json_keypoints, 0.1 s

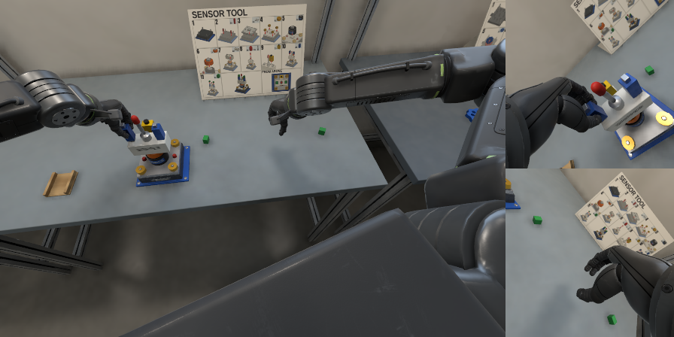R 489 -263 132, 0 0 -100, 100 -1 0, 33, tips 12 16 105, 19 62 106, 5 62 106, -8 33 56, -18 33 50. L 593 128 176, 0 1 -100, -96 29 0, 17, tips 14 -24 104, 20 -54 106, 4 -53 106, -9 -36 47, -18 -35 43. Base. Head -23 57. Camera 118 -28 583, 50 -21 -84, -39 -92 0
{"right": {"points": [489.1, -262.6, 252.0, 462.5, -262.4, 132.0, 515.8, -263.1, 132.0], "thumb": [12.2, 16.4, 104.6], "index": [19.4, 62.4, 105.7], "middle": [5.3, 62.4, 105.6], "ring": [-8.5, 33.4, 55.5], "little": [-18.1, 32.9, 49.8]}, "left": {"points": [593.3, 126.9, 296.4, 575.9, 132.9, 176.4, 610.9, 122.3, 176.4], "thumb": [14.5, -24.2, 104.0], "index": [20.3, -53.8, 105.6], "middle": [4.4, -52.9, 105.7], "ring": [-8.7, -35.9, 46.6], "little": [-18.4, -34.9, 42.9]}, "base": [0.0, 0.0, 0.000], "head": [-0.399, 0.998]}

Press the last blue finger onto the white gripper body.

{"right": {"points": [489.1, -262.4, 252.0, 462.4, -262.3, 132.0, 516.0, -263.0, 132.0], "thumb": [12.3, 16.5, 104.7], "index": [19.4, 62.8, 105.7], "ring": [-8.5, 33.7, 54.8], "little": [-17.5, 33.1, 49.2]}, "left": {"points": [593.7, 126.7, 293.3, 583.3, 130.5, 173.3, 604.0, 124.2, 173.3], "thumb": [16.5, -44.5, 96.4], "index": [18.8, -42.4, 102.3], "middle": [4.3, -43.7, 102.1], "ring": [-8.9, -35.3, 47.1], "little": [-18.1, -34.9, 43.0]}}
